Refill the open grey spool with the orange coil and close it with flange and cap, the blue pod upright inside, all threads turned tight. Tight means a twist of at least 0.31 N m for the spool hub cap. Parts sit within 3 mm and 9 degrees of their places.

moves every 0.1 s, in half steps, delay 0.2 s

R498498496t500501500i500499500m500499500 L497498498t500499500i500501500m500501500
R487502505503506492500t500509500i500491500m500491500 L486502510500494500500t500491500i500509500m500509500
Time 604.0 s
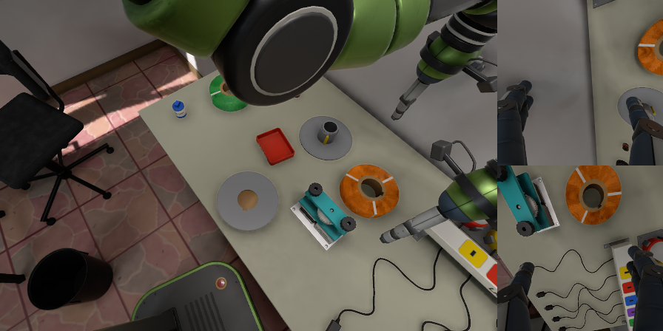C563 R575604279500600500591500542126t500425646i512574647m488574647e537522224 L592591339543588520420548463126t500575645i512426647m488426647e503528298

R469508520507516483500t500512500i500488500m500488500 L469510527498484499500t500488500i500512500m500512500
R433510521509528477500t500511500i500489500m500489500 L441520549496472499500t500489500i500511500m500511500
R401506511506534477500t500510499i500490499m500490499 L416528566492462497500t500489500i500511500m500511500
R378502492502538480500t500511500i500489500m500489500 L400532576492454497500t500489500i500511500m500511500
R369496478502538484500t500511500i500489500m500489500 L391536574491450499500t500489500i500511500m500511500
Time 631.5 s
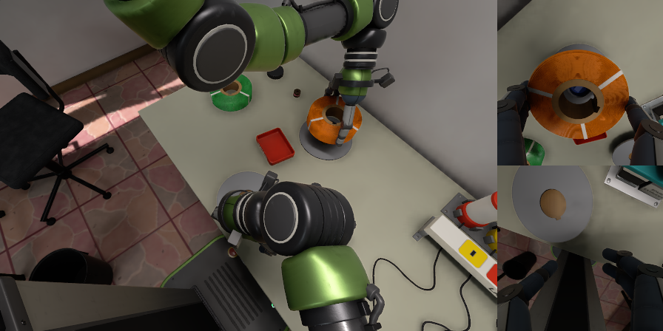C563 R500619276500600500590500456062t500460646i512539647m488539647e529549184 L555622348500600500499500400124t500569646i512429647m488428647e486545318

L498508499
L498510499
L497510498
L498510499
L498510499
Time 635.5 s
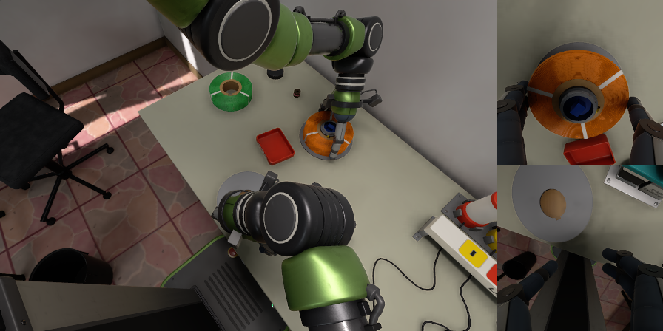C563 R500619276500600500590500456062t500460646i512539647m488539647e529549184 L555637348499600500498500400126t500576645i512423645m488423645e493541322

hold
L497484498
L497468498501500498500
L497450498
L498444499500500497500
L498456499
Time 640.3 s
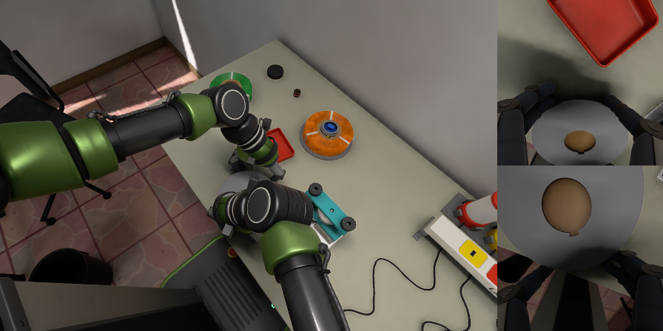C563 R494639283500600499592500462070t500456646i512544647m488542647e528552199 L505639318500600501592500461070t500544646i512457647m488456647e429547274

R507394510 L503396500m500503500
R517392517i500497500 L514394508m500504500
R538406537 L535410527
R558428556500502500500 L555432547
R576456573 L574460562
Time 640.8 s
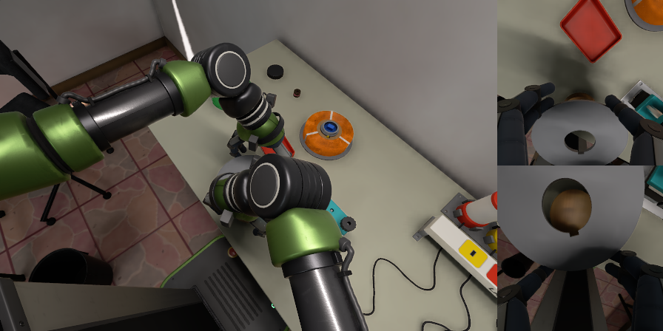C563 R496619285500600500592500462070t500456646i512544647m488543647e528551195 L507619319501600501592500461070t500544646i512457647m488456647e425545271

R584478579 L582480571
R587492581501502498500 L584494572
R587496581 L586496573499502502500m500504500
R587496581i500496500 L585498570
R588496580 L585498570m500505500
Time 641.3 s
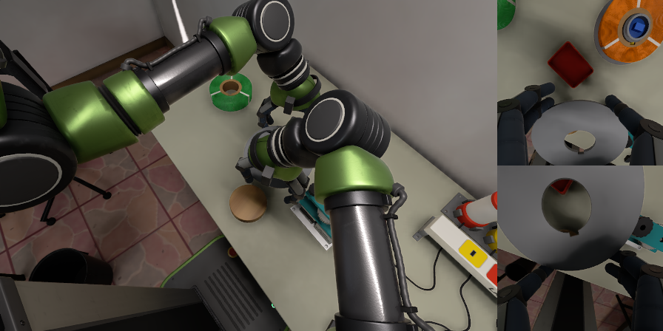C563 R513612300499600499592501461070t500456646i512544647m488543647e525553205 L524612334500600501592500461070t500544646i512457647m488456647e439551283

R588496580501502498500 L585498570
R587496581i500496499 L585498570m500505499
R587496581 L585498570501502498500
R586500579t500501500 L583502569
R582514575 L580518567
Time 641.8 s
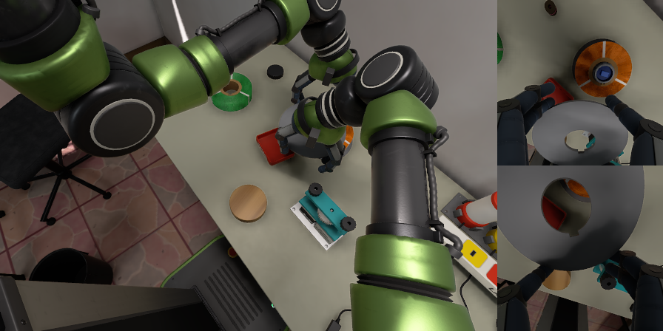C563 R530613315499600499591500460070t500456646i512543647m488543647e528552224 L541612349499600500592501460070t500545646i512457647m488457647e459553300

R573536569i500497500 L572538558
R555562551501502498500 L553564543t500499500m500503500
R536578533 L533582523500500500500
R516574516 L513578506
R507558507 L501562498
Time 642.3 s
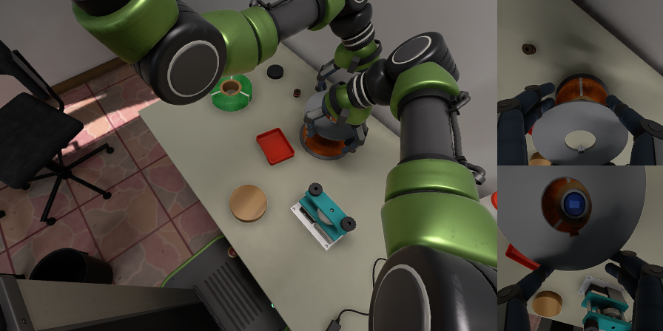C563 R548621331499600499591501459070t500456646i512543646m488543647e536547243 L559620365500600501591500459070t500545646i512457647m488457646e477548315

R500532503 L496536495m500503501
R502512501i500496501
Lt500498500
hold
Ri500497500
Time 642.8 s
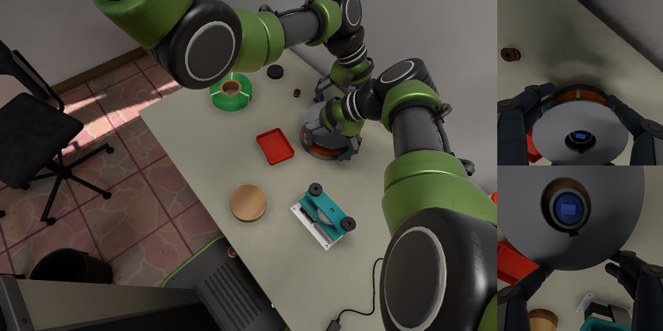C563 R549631332499600499591500459070t500456646i512543647m488543647e538544249 L560630366500600501591500459070t500545646i512457647m488457647e482546319

R500498503 L497502493
R500506503 L497508493
R500514503 L497516493
R500518503 L497520493t500498499
R500516503 L497522493m500503499
R500514503 L497518493
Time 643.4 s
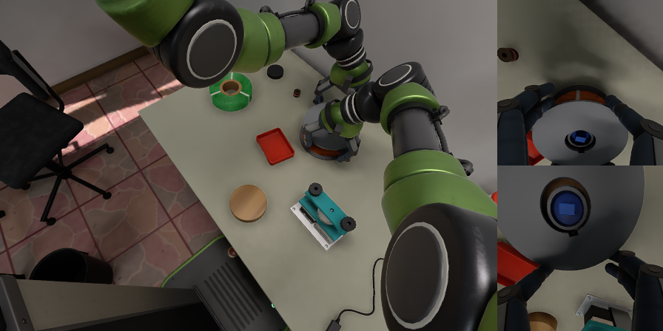C563 R549633332499600499591500459070t500456646i512543647m488543647e539543250 L561632366500600501591500459070t500544646i512457647m488457647e483545320

R500510503 L497514493
Ri500498500 L496510492
Lt500499501
Ri500498499
R502498501i500498499
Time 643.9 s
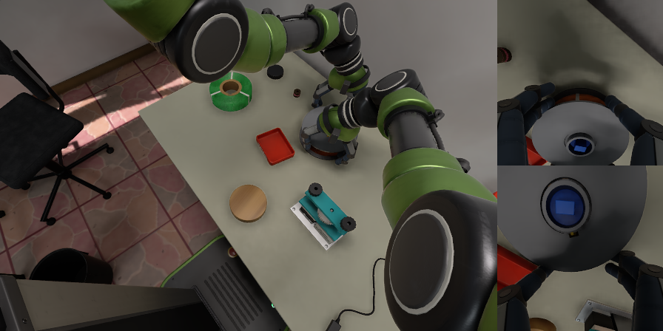C563 R549636332499600499591500459070t500456645i512542647m488543647e539542252 L561636366500600501591500459069t500544645i512457647m488457646e484545321

Rt500501500
R500498500501500498500t500497500i500503500m500504500 Lt500503501i500496500m500500501
R500498497t500495500i500505500m500505500 L498500499m500499501
R497496493t500494500i500506500m500505500 L500498503t500503500m500498501
R496492488i500505500 L501494508t500502500
R496486485t500498500i500502500 L502484511m500498500
R504470483500502500500t500501500 L497468515500496500500
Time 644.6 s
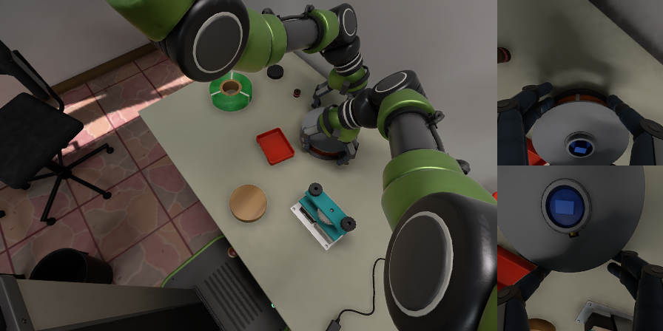C563 R549637332499600500591500459076t500453645i512545646m488546647e539543251 L561636366500600501591500459074t500547646i512454647m488456647e484544321

R517458480500504500500t500501500 L486454520500490500500t500500499
R545454468500512500500 L464452541500474500500
R572462451500520500500 L439458565500460500500
R593474438500526500500 L424470583500450500500
R603484431500528500500 L417480593500446500500
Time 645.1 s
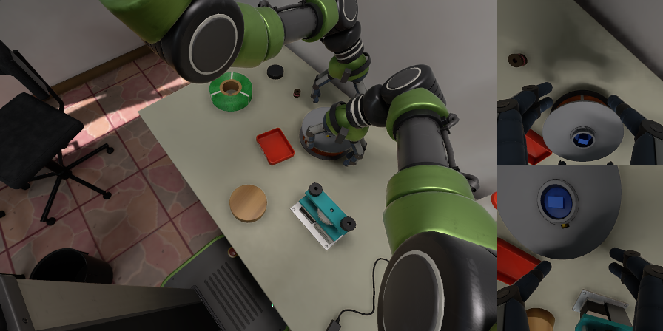C563 R552630328500600500590500456080t500451645i512548646m488548647e538546244 L559629371500600500594500465077t500548645i512454647m488454647e482545321

R607490432500528500500 L414488596500444500500
R607494432498526499500 L414490596502442501500
R594494440498524499500 L413490595502442501500
R579494448498520499500 L414490593502444501500
R558496460498516499500 L423490585502450501500
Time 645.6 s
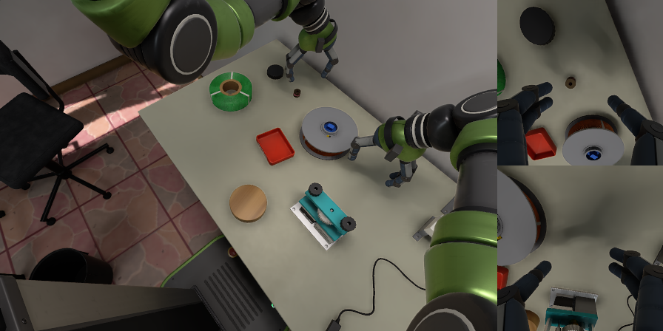C563 R574626314499600500579501439080t500451645i512548646m488548647e541549234 L541625391500600500600500506077t500548645i512454647m488454647e474547323

R540498472500510497500 L433492573502456501500
R522498483501506498500 L452492554502468501500
L466494537502478501500
L481496516500488500500
hold
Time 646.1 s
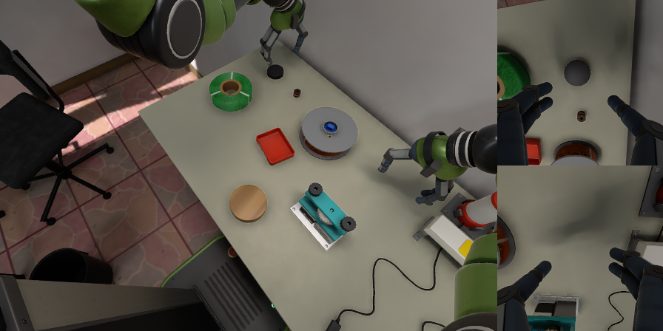C563 R587626306500600500572500430080t500451645i512548646m488548647e543549231 L526623409500600500592500540077t500548645i512454647m488454647e471546328

L498498499
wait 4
R500498497
hold
hold
L500522497
R500498497 L500546497
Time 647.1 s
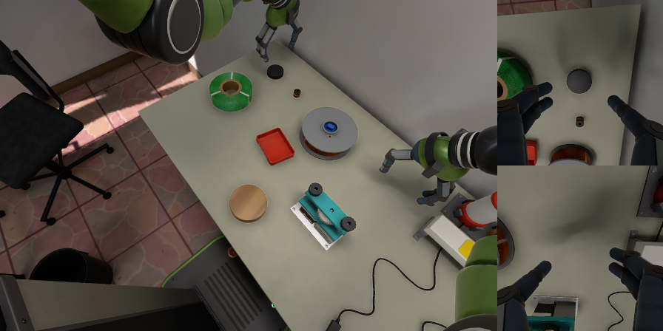C563 R587625305500600500571500430080t500451645i512548646m488548647e543549231 L523623412500600500589500547077t500548645i512454647m488454647e470546329

L500570497
L501578498
L500568497
L500548497
L498524496
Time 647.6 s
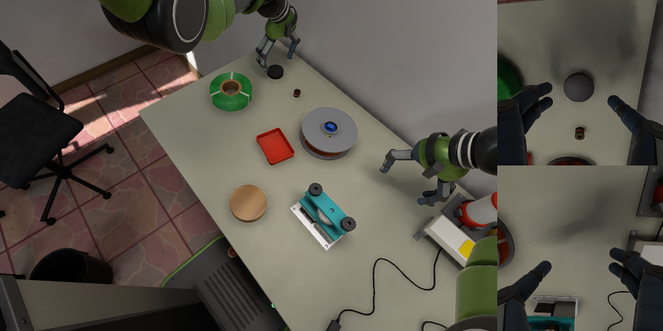C563 R587625305500600500571500430080t500451645i512548646m488548647e543549230 L523632412500600500589500546077t500548645i512454647m488454647e472543333

L498510496
hold
hold
hold
Lt500495500i500504500m500503499
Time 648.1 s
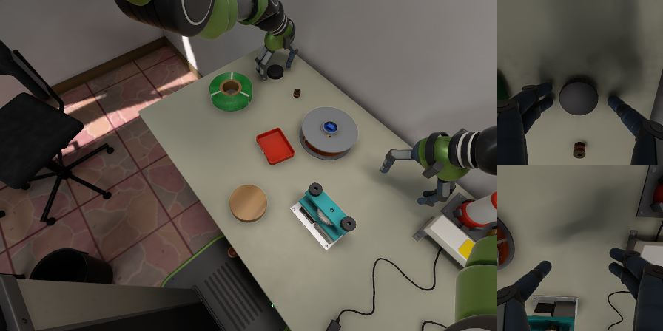C563 R587625305500600500571500430080t500451645i512548646m488548647e543549230 L523641412500600500589500546077t500548645i512454647m488454647e474541337

Lt500494500i500505500m500504499
Li500505500m500505500
Lt500495500i500505500m500505500
Lt500495500i500505500m500505500
Lt500495500i500505500m500505500
Lt500495500i500505500m500505500
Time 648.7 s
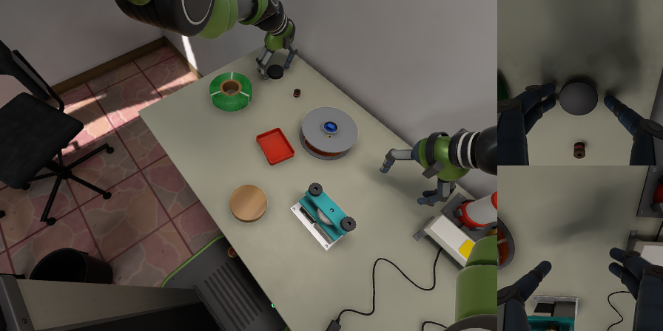C563 R587625305500600500571500430080t500451645i512548646m488548647e543549230 L523641412500600500589500546066t500542645i512459647m488459647e474541337

Lt500495500i500505500m500505500
Lt500495500i500505500m500505500
Lt500495500i500505500m500505500
Lt500495500i500505500m500505500
Lt500499500i500501500m500501500
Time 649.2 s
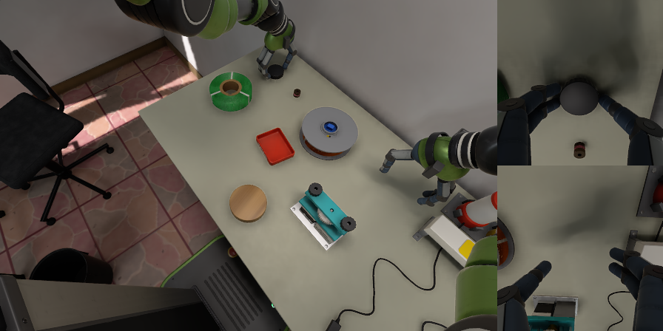C563 R587625305500600500571500430080t500451645i512548646m488548647e543549230 L523641412500600500589500546051t500534645i512466647m488466647e474541337

Lt500487497i500510498m500510498
Lt500473491i500520495m500520495
Lt500465485i500528491m500528491
Lt500467486
Li500530491m500530491
hold
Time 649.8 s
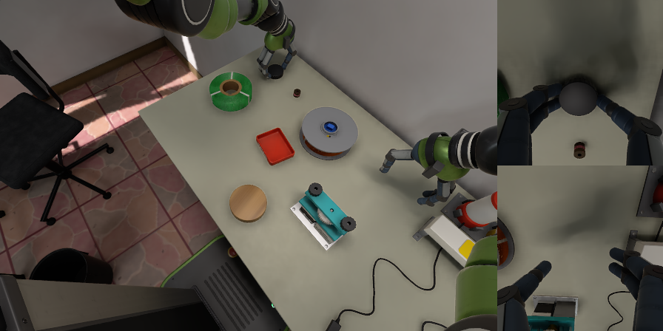C563 R587625305500600500571500430080t500451645i512548646m488548647e543549230 L523641412500600500589500546045t500530644i512468647m488467646e474541337

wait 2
R499504512t500496500i500504500m500504500 L500480497
R501510526t500487500i500512500m500513500 L501458496
R503512537498502499500t500480500i500519500m500520500 L506430487
R504512540t500479500i500517501m500522500 L514414470502502501500
R503510534i500513500m500514499 L529420442502506501500
R503508527i500508500 L543440412500510500500
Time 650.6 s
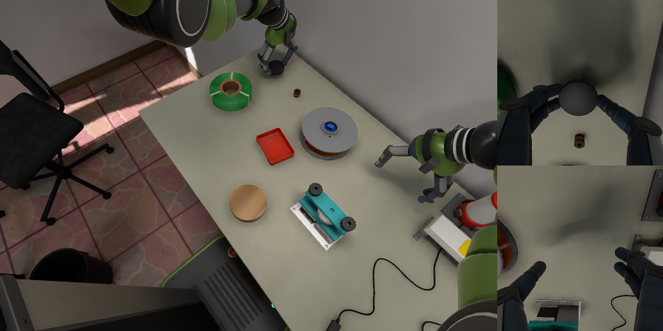C563 R588627309500600500571500430103t500439646i512559647m488560647e545548234 L523635412500600500589500546045t500530644i512468647m488467646e472544332

L552468392500512500500
L557486386500512500500
L559496382500512500500
L561498384498512499500
L561500384498512499500
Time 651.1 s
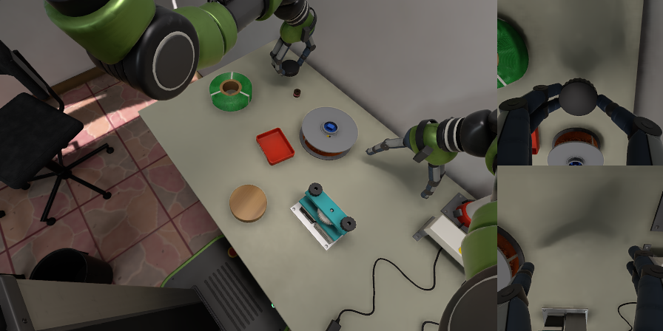C563 R588629314500600499571499429126t500425646i512574647m488573646e548546239 L532623394500600501591500540045t500530644i512468647m488467646e468550316

L559500385498512499500
L558500384500512500500
L558500387500514500500
L551500397500512500500
L544500414498510499500
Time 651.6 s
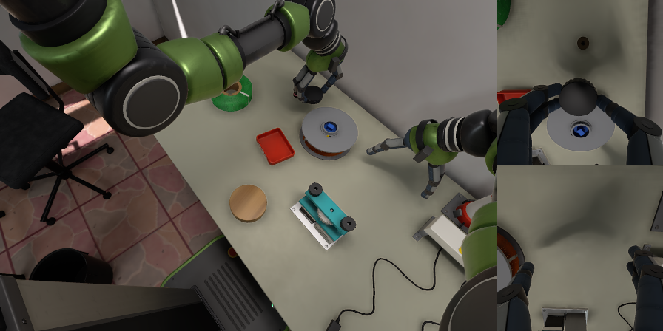C563 R588629315500600499571499429126t500425646i512574647m488574646e548546239 L546623368500600501595500532045t500530644i512468647m488467646e465552305

L532502434498506499500
L521502456498504499500
L510502475
hold
hold
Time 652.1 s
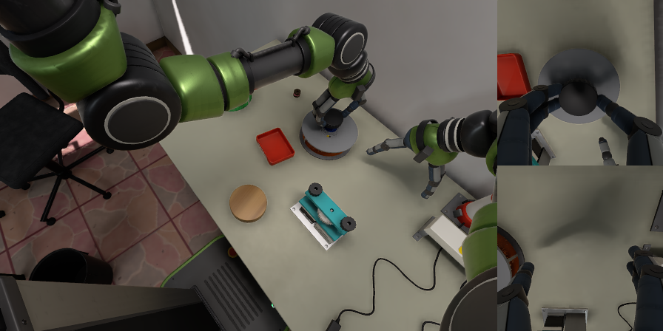C563 R588629314500600499571500429126t500425646i512574647m488574646e548546239 L555624350500600501597500525045t500530644i512468647m488467646e465552302

hold
Rm500501500 L498498499
R498500499t500495498i500504498m500505498
Rt500486492i500514492m500514493
Rt500478486i500523486m500522487
R498498499t500478484i500523484m500523485
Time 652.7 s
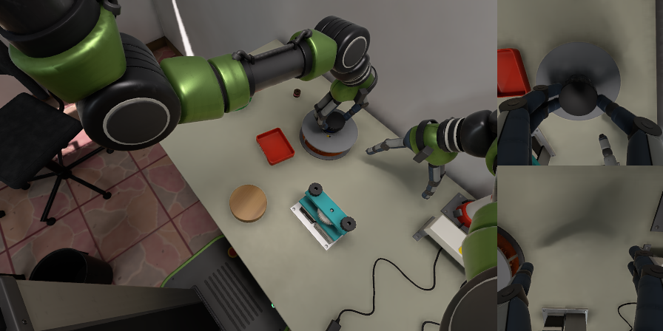C563 R588629314500600499571500429126t500422645i512576646m488576645e548546239 L556624349500600500597500525045t500530644i512468647m488467646e465552302

Rt500485488i500516488m500516488
Rt500492493 Lt500469488i500530490m500530490
hold
hold
hold
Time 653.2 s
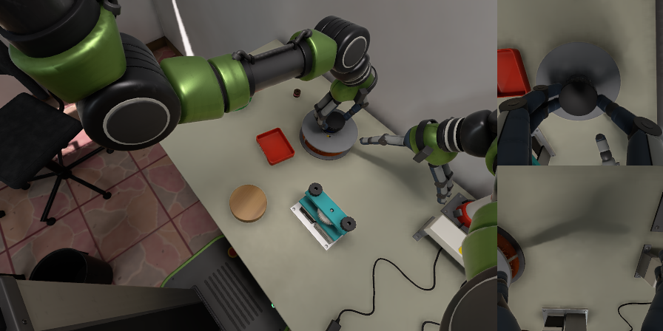C563 R588629315500600499571500429126t500398627i512602629m488602629e548545239 L556624349500600500597500525045t500530644i512468647m488467646e465552302

R496500502 L498502499
R492502504 L498504499
R490504507 L498506499
R490506507 L498506499
R491506509 L498506499
R491504509502500501500 L498506499
R490504507 L498506499
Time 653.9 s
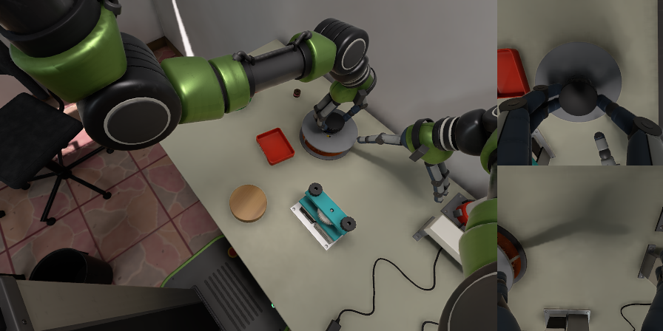C563 R587630316500600499571499429126t500397627i512602629m488601629e548545240 L556625349500600500597500525045t500530644i512468647m488467646e465552302

R488504506 L497508498
R490504507 L497508498
R490504507 L497506498
R490504507 L498506499
R491504506 L500506500
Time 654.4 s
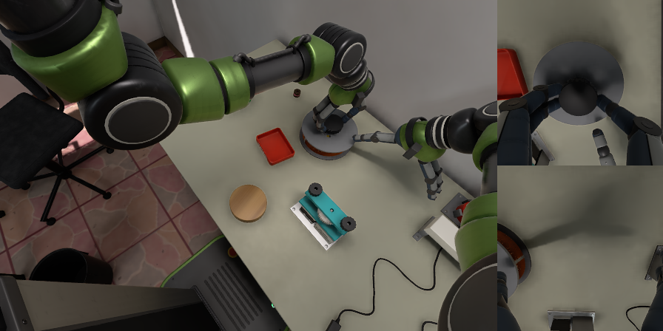C563 R585631318500600500571500429126t500397627i512602629m488601629e548545241 L555627349500600500597500525045t500530644i512468647m488467646e465552302

L500508500
L498510499
L497510498
L498508499
L498498499
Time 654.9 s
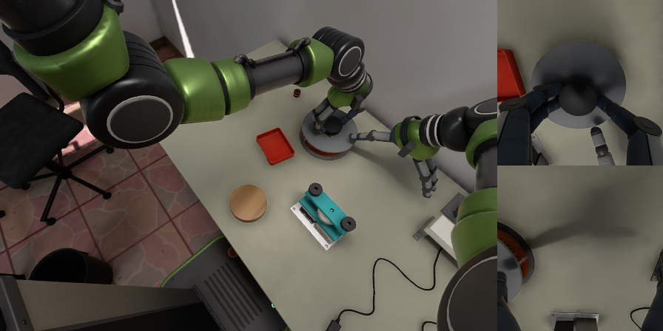C563 R584632319500600500571500429126t500397627i512602629m488601629e548544242 L555629349500600500597500525045t500530644i512468646m488468646e466552302

hold
hold
hold
hold
hold
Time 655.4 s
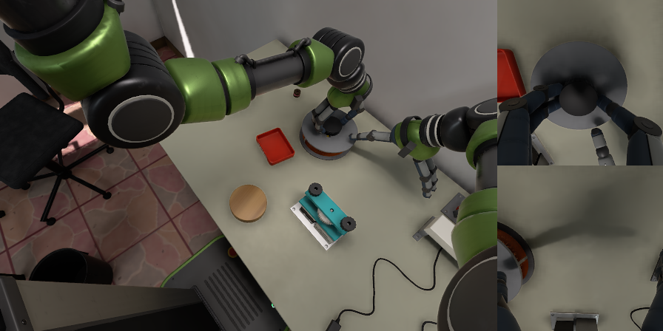C563 R584632319500600500571500429126t500397627i512602629m488601629e549544242 L555629349499600500597501525045t500530644i512469646m488468646e466552302

R498508499
R498518499
R498522499
R498522499
R498522496
R498520496
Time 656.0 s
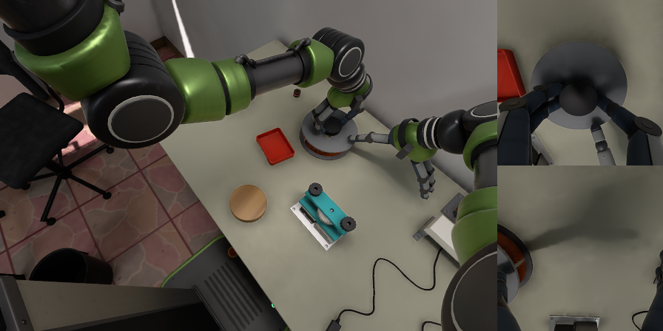C563 R584635319499600500571500429126t500397627i512602629m488601629e549544243 L555629349499600500597500525045t500530644i512469646m488468646e466552302

R498514496
hold
hold
R497508498t500501501
hold
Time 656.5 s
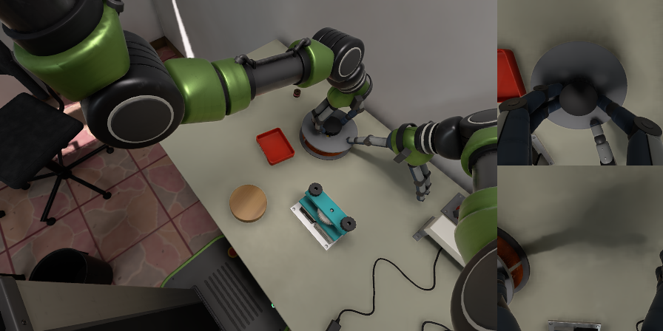C563 R584637319498600502571503429126t500396626i512602629m488601629e551543245 L555629349499600500597500525045t500530644i512469646m488468646e466552302

hold
Rt500502502
R497506498t500503502 L500500497501522498500
Rt500503503 L500504497500558500500
Rt500503503 L500506497500592500500
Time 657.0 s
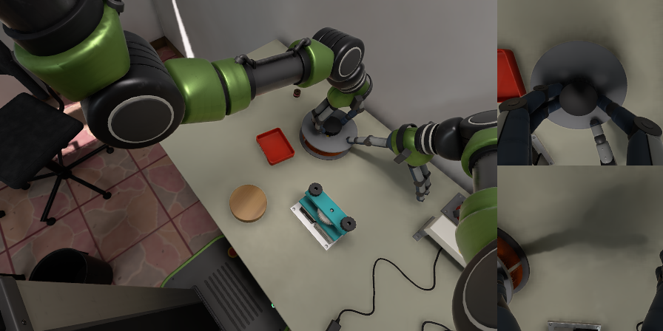C563 R584638319498600502571503429126t500395625i512602629m488601629e551543245 L555629349499600500597500524045t500530644i512469646m488468646e466552302

Rt500503502 L500504497498610499500
Rt500504503 L498504496500614497500
L497504498498616499500
Rt500503502 L497504498498616499500
Rt500503502 L497504498497616500500
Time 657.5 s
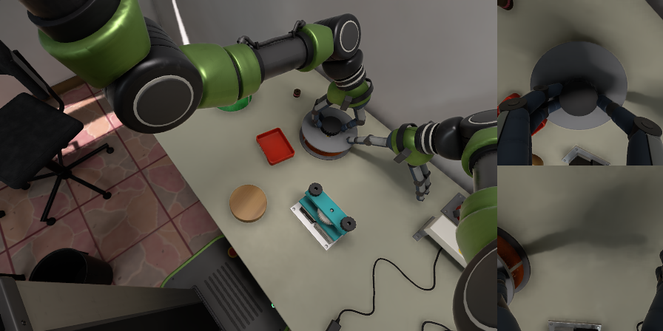C563 R584637320498600503571504429126t500397627i512602629m488601629e551542245 L555629349500600501589501455045t500530644i512469646m488468646e471551307

L497504498499616502500
L497504498499616502500
Rt500502501 L496502499499616502500
Rt500501501 L497502500499616502500
L497502500499616502500
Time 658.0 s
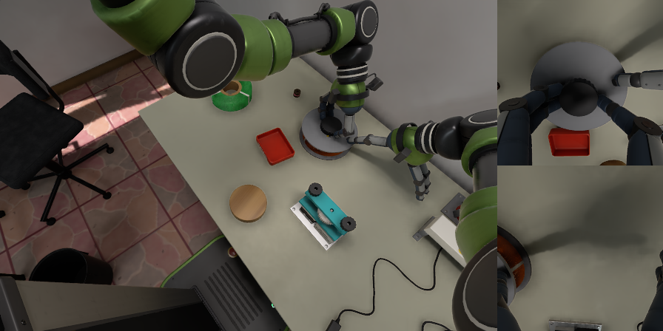C563 R584637320497600503571504430126t500398627i512602629m488601629e551542245 L555630348501600501521501402045t500530644i512469646m488468646e483546316

L497502500500616503500
L497502500500614503500
L497502500500614503500
L497502500500616503500
L497502500500616503500
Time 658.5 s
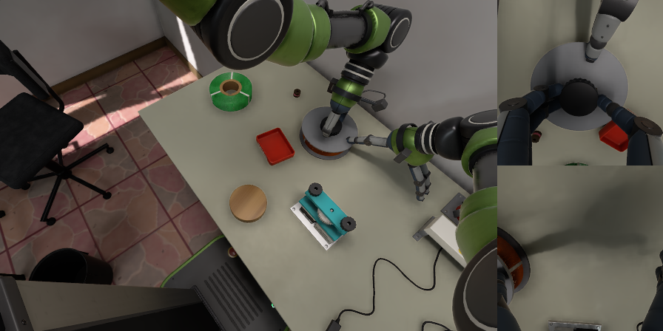C563 R584637320498600503571503429126t500396626i512602629m488601629e551543245 L555630348501600501437501422045t500530644i512469646m488468646e496539321

L497504500502616501500
L497504500502616501500
Rt500503503 L499502502502616501500
Rt500504503 L499504502503616502500
L500504500503616502500
